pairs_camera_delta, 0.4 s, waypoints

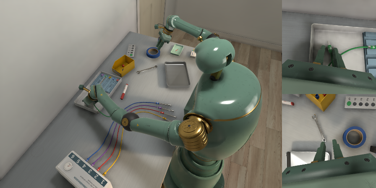R 126 -341 1452, -41 65 64, -21 -75 63, 22. L -343 44 1304, -47 28 84, 57 -63 53, 24. Base. Camera 1054, -1 -64 -77

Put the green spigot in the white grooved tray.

R: position x=+0 y=+0 z=+0 | L: position x=+15 y=-37 z=-64 rotation rx=+0.1 ry=+0.0 rz=+0.0 | base forward=+0 left=+0 turn_left=+0.0
